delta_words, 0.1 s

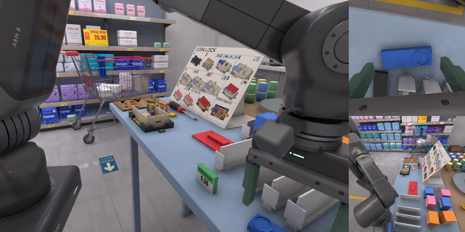R 160 220 216, 0 100 0, -68 0 74, 96. Base. Camera 266, 1 33 94, 100 -3 0

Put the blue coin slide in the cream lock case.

R down 20 tipaway 0 B500500500
